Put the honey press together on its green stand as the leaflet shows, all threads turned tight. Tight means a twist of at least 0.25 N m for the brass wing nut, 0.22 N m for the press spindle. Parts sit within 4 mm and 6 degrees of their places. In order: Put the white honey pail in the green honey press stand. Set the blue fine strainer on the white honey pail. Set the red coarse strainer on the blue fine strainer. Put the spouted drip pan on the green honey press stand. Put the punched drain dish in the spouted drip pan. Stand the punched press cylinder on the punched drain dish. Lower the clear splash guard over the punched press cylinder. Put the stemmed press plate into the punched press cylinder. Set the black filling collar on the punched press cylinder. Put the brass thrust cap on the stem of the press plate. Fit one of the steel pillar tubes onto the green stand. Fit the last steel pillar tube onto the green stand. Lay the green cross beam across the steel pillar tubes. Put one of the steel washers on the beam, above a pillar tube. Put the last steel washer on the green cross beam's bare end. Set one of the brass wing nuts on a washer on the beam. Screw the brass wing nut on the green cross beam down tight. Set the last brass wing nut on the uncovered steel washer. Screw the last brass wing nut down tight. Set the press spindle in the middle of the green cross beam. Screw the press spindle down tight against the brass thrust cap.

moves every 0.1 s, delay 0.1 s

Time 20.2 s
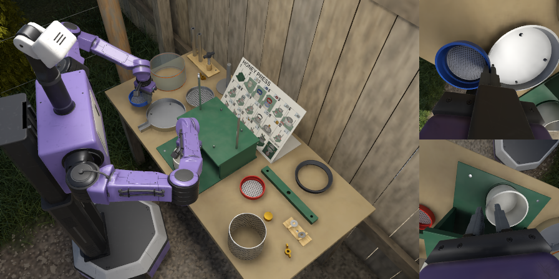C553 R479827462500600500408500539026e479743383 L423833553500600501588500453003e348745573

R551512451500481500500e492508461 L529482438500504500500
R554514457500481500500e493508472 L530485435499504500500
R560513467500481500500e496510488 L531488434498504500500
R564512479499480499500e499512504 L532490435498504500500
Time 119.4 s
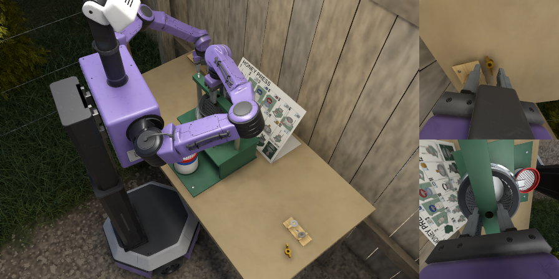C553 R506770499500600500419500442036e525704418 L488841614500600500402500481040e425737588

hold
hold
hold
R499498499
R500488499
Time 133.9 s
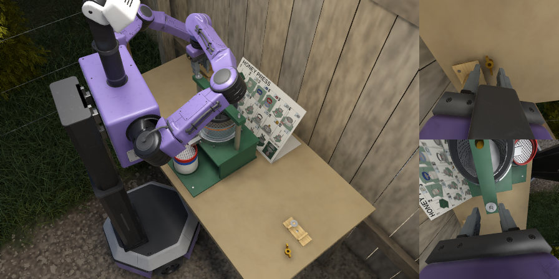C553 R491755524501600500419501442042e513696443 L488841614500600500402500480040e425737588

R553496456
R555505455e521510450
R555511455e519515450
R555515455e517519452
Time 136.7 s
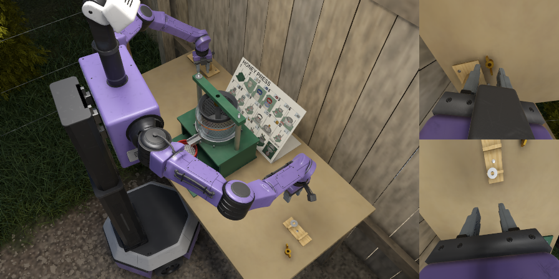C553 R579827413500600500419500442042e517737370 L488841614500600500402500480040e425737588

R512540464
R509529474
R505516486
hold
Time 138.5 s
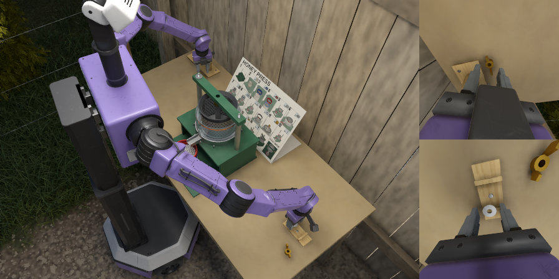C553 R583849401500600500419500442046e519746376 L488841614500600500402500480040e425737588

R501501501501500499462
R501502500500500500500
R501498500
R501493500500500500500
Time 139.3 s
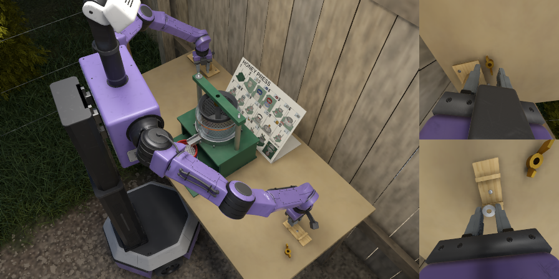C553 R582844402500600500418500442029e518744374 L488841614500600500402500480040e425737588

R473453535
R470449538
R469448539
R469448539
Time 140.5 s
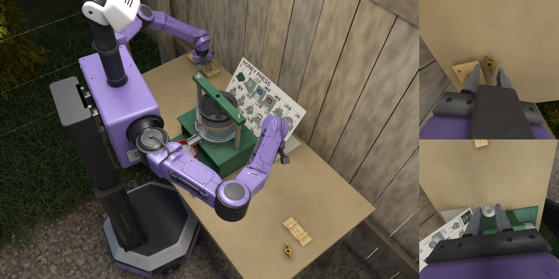C553 R552793440501600500418501442029e514727365 L488841614500600500402500480040e425737588

R468448540
R468448540
R469448539e513476526
R469448539e512474528
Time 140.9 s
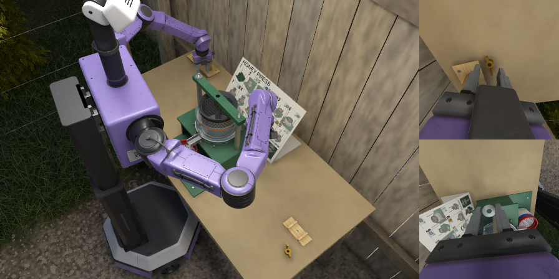C553 R541776453501600500418500442029e518720371 L488841614500600500402500480040e425737588

R469448539e511472532
R469448539e509469534
R473454534
R480466525
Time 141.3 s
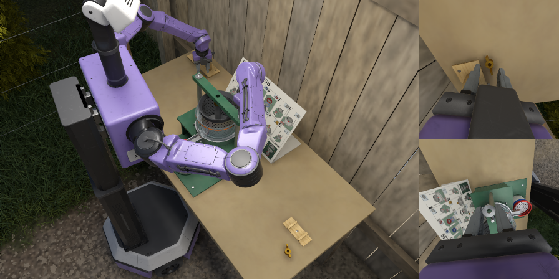C553 R531758467500600500418500442029e522711382 L488841614500600500402500480040e425737588

R488479515
hold
hold
R500500500
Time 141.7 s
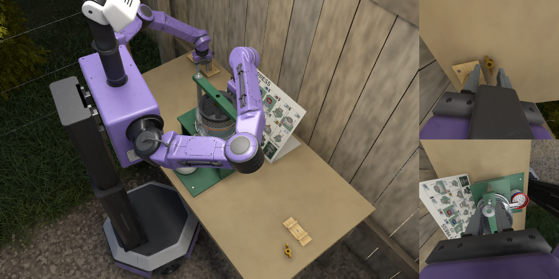C553 R526751472500600500418500442029e523704388 L488841614500600500402500480040e425737588

hold
hold
R499516501
R499529501
R499533500
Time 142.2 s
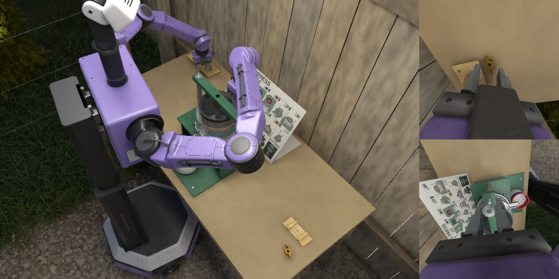C553 R526752472500600500418500442029e523705389 L488841614500600500402500480040e425737588

R500525500
R500514501e503511500
R500507501e502507501
R499503501
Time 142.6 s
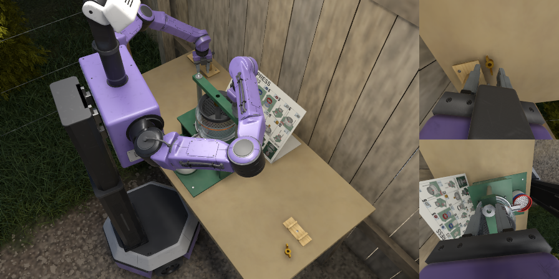C553 R526761472500600500418500442029e524710389 L488841614500600500402500480040e425737588

R498502500
R498502499
R499502498
R501502498
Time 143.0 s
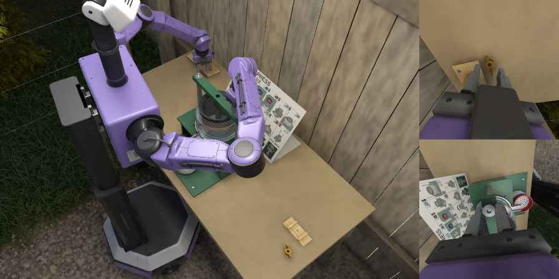C553 R526762472500600500418500442029e524710389 L488841614500600500402500480040e425737588

hold
R502501501
hold
R499501502
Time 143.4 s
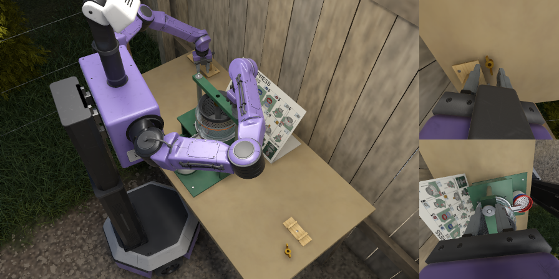C553 R526762472500600500418500442029e524710388 L488841614500600500402500480040e425737588

hold
R499501501
R500502500
hold
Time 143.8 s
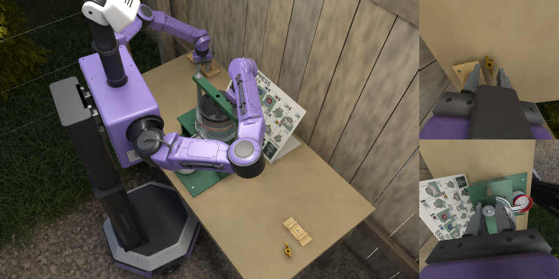C553 R526763472500600500418500442029e524710389 L488841614500600500402500480040e425737588

hold
hold
R500503500 L498508500500495500500
R500506500 L497517499500489500500
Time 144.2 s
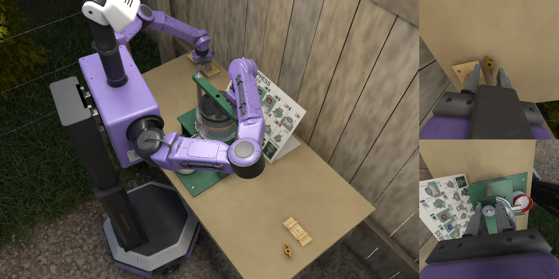C553 R526763472500600500418500442029e524710388 L488841614500600500402500479040e425737588

R500509500 L495523499500484500500
R500509500 L496522499500484500500
R500507500 L497517499500488500500
L498512500
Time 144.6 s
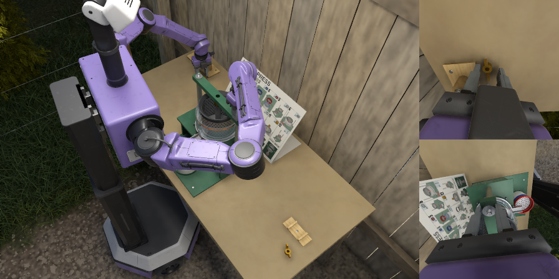C553 R526766472500600500418500442029e525711388 L486849613500600500407500462040e426742587

L498506499
L497504499
L497503499
L498503499
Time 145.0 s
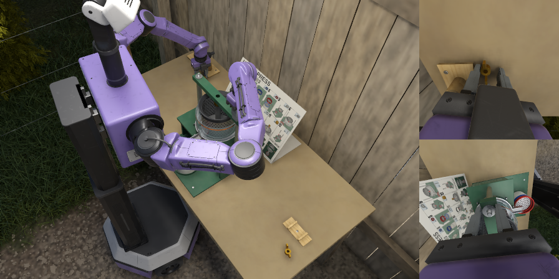C553 R526766472500600500418500442029e525711388 L486850613500600500408500460040e426742586

L499504499
L500504500
hold
hold
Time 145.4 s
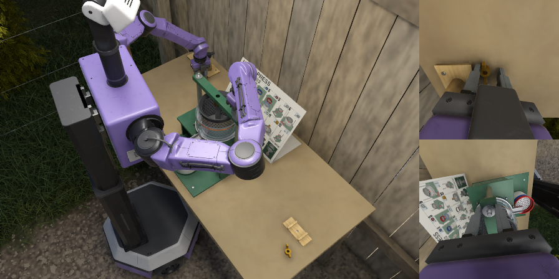C553 R526766472500600500418500442029e525711388 L485852613500600500408500460040e426743586

hold
hold
hold
L500500499
hold
hold
L501500500
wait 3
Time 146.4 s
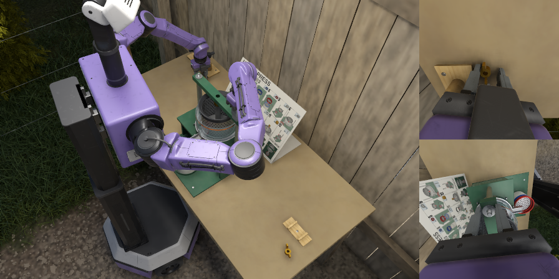C553 R526766472500600500418500442029e525711388 L486852613500600500408500460040e427743586

R500501500500500500513 L500500500501500500460
hold
hold
hold
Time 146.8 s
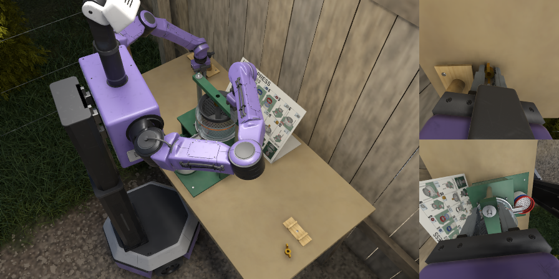C553 R526766472500600500418500442042e525712388 L486852613500600500408500460022e427743586

R499497500 L500497500
R499487500 L500482500
R501476498 L500466498500501500500
R508473485e494494487 L500454487499505500500
R515479470 L499452474499510500500
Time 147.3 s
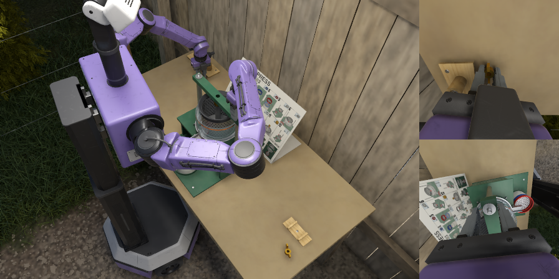C553 R526763472500600500418500442042e524710388 L486847613500600501408501461022e425740588

R522499456 L500450462500514500500
R525520449500501500500 L500448455500516500500
R526536448500503500500 L501447452500517501500
R525543449500505500500 L500447451499517501500
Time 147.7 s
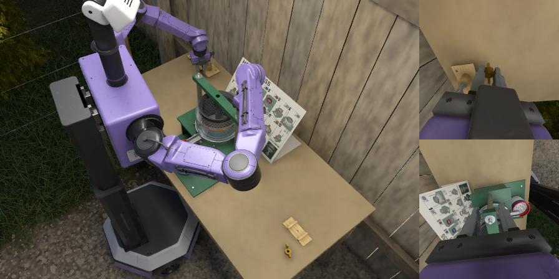C553 R534762458500600500418500443042e519714373 L486828600501600501403501476022e415726591

R524546451499507500500 L500447451499517501500
R523547452499510500500 L500447451499517501500
R523547452499511500500 L500447451500517501500
R523547451500512500500 L500447451500517501500
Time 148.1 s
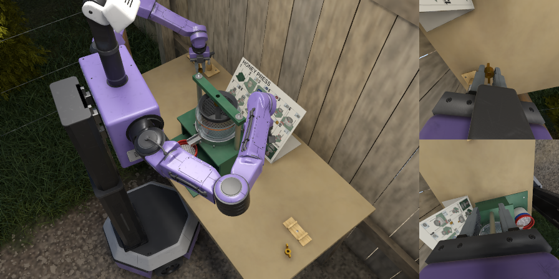C553 R542778441500600500413500450042e511722361 L486810584501600500400501496022e410718592

R523547450500512500500 L500446451500517500500
R523546450500512499500 L500446452499517500500
R522546450500511499500 L499446452499517501500
R522545450500511499500 L499447452499517501500
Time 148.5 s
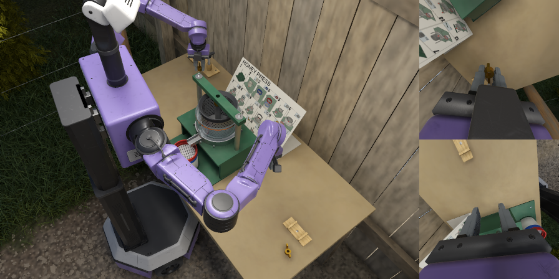C553 R550794424499600500407500463042e504727354 L486792568501600500401501515022e409710590

R522545449500511499500 L500447451500518501500
R522545449500511500500 L501447451500518501500
R522546449500511500500 L501446451500519501500
R522545449500511499500 L501446451499519501500
